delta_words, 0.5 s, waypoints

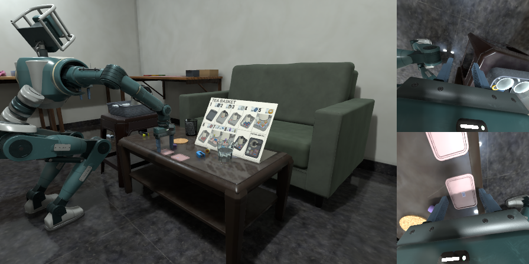R -180 396 1127, 0 100 0, -70 0 -71, 72. L -833 180 1638, 0 100 0, 66 0 75, 45. Base. Camera 817, 0 26 96, 100 1 0

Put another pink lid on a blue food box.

R left 1 down 11 near 1
